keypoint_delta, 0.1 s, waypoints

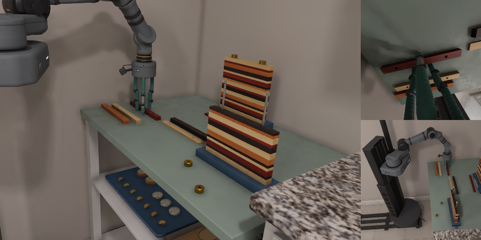R -136 422 1309, 0 100 0, 90 0 -44, 44. Base. Camera 442, 2 34 94, 100 -5 0

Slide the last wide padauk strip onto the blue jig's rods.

R499504500502500500502500500 B500500500
